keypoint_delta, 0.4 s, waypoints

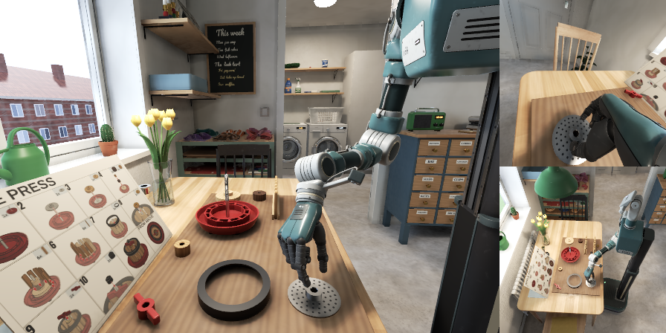R 123 321 407, 21 95 -24, -73 -1 -68, 28, tips 15 15 125, 15 73 125, 6 44 74, -10 40 65, -21 39 59. Base. Camera 1136, 0 24 97, 100 1 0

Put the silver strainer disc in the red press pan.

R500536499497500497503500503t500503500i500502500m501500500r500500501l500499500 B500500500
